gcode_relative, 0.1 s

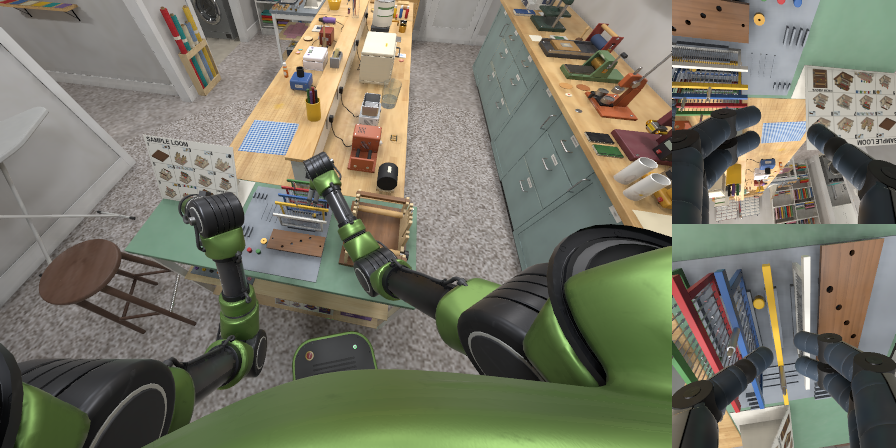R 659 -19 191, -1 23 -97, -93 35 9, 17, tips 0 -18 146, 12 16 147, -12 16 147. L 517 246 376, 57 4 -82, 21 96 19, 38, tips 0 28 146, 12 -27 147, -12 -27 147. Base. Camera 102 -11 899, 51 -9 -85, -17 -99 0

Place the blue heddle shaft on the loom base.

T1 G91 G1 X11.9 Y6.1 Z-9.2 A0.6 B0.2 C0.1 S16.9
T2 G91 G1 X0.2 Y0.4 Z-0.1 A0.0 B0.0 C0.0 S38.1
